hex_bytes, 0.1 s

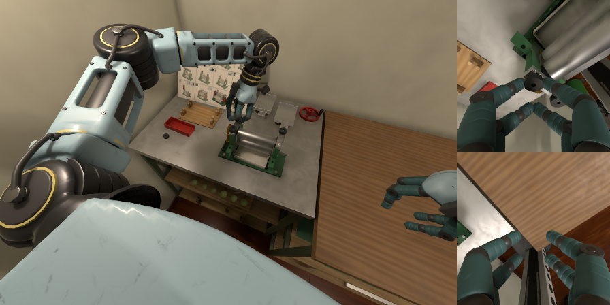R 384 347 81, 0 100 0, 52 0 -86, 32, tips 19 -24 131, 19 24 131, -19 24 131, -19 -25 131. L 20 385 409, -29 95 -13, 39 0 -92, 19, tips 20 17 130, 19 -18 131, -19 -6 127, -19 6 127. Base. Head 29 56. Camera 561, 0 83 56, 100 0 0

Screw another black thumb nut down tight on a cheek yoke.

800800800800800800B69800800800800800800800800800800800800800800800800800800C357F78168048007DD8048007EB803800818805800800800800800
